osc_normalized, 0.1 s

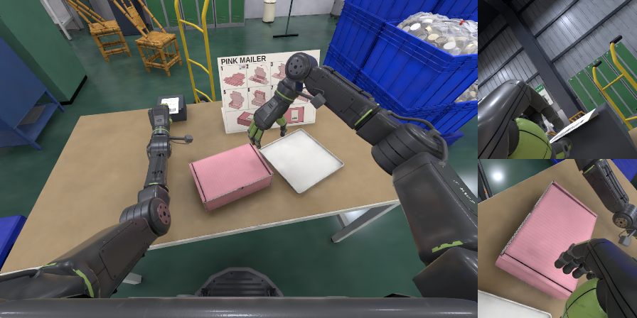R 526 -104 950, 5 -17 -98, -38 91 -18, 75, tips 15 2 124, 21 92 125, 4 92 126, -12 92 122, -28 93 108. L 756 305 880, 86 16 -49, -48 -9 -87, 4, tips 15 -33 123, 16 -61 124, 6 -43 74, -10 -40 65, -21 -39 59. Base. Head 0 52. Camera 100 0 1393, 61 0 -79, 0 -100 0

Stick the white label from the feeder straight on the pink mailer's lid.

[0.000, 0.000, 0.000, 0.000, 0.000, 0.000, -0.57, 0.000, 0.000, 0.000, 0.000, 0.000, 0.000, 0.000, 0.000, 0.000, 0.000, 0.000, 0.000, 0.000, 0.000, 0.000, 0.000, 0.000, 0.000, 0.000, 0.000, 0.000, 0.88, 0.000, 0.017, 0.008, -0.002, -0.016, 0.007, -0.003, 0.000, 0.010, 0.000, 0.000, 0.010, 0.000, -0.003, 0.008, 0.000, 0.000, 0.000, 0.000, 0.000]
